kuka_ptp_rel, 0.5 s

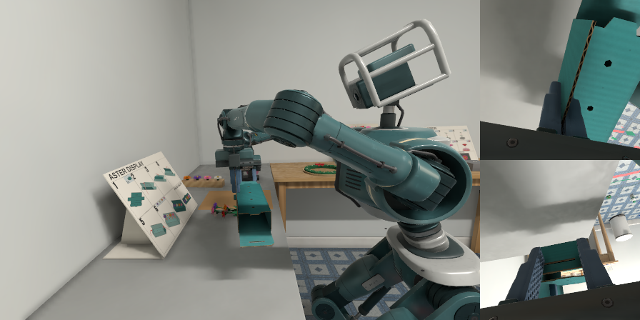R joints 109 42 -107 96 -37 59 -64, 454 -58 162, -15 69 -71, -98 -21 -1, 40. L joints 120 22 -106 87 118 -88 -17, 470 72 193, -1 0 -100, -98 -21 1, 1. Torso joints 266. Base. Camera 324 760 416, 18 -96 -19, -98 -18 -4

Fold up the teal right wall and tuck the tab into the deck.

R: PTP_REL {A1 1.41, A2 -3.81, A3 1.25, A4 0.45, A5 -0.06, A6 -1.89, A7 4.50}
L: GRIP(0.2)
